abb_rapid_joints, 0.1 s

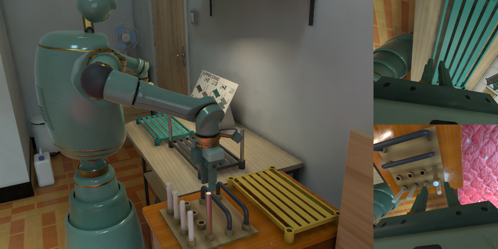R joints 79 116 -95 98 117 -82 9, 200 -650 201, -1 -1 -100, -7 -100 1, 38. L joints 78 67 -94 127 98 -92 -4, 356 281 155, 1 -1 -100, 100 -8 1, 14. Torso joints 344. Base. Camera -236 -1413 714, 41 84 -35, 89 -46 -5
T_ROB_R: MoveAbsJ [79.3,115.6,-95.1,98.3,117.4,-81.6,9.2], vmax, fine, tool0;
T_ROB_R: g_MoveTo 37.8;
T_ROB_L: MoveAbsJ [77.7,67.0,-93.9,127.3,98.2,-92.3,-4.5], vmax, fine, tool0;
T_ROB_L: g_MoveTo 13.9;
Set_torso [343.8];
Set_base [0.0,0.0,0.0];

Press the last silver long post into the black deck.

T_ROB_R: MoveAbsJ [79.3,115.6,-95.1,98.3,117.4,-81.6,9.4], vmax, fine, tool0;
